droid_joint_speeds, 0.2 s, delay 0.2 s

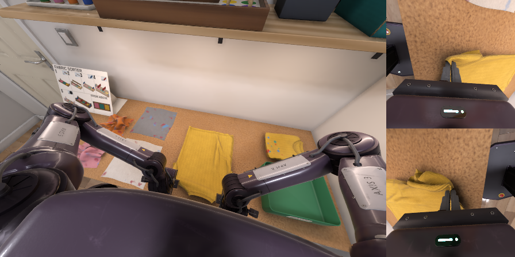R joints 75 19 -130 125 -64 -54 104, 255 -95 33, 31 1 -95, -95 -1 -31, 3. L joints 67 49 -123 130 -46 -60 65, 264 160 33, 31 1 -95, 95 1 31, 2. Torso joints 790. Base. Camera 125 20 711, 57 15 -81, 26 -97 0

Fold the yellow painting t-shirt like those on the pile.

[-0.03, -0.01, -0.02, 0.00, 0.02, -0.04, 0.00, 0.80, -0.01, -0.01, -0.06, 0.00, 0.11, -0.03, -0.06, 0.82, 0.001, 0.000, 0.000, 0.00]
